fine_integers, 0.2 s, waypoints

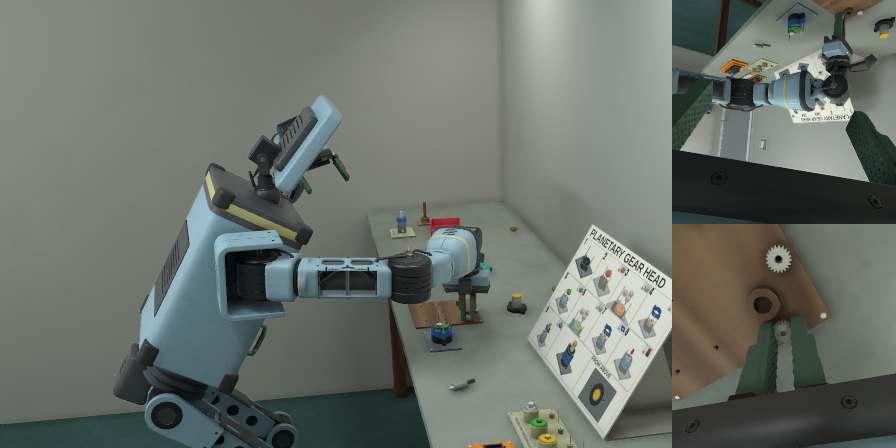R 613 -131 821, 0 2 -100, 86 -51 0, 13. L 325 152 1153, 29 -73 -62, 95 29 11, 110. Base. Camera -54 -1865 1645, 18 94 -29, 97 -22 -8
61342,-13135,82121,-27145,-15558,-194,1291,32529,15173,115350,14214,18041,-5560,11000,0,0,0

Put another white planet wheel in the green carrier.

61134,-13315,84056,-27258,-15385,-101,0,32519,15179,115354,14214,18039,-5556,11000,0,0,0
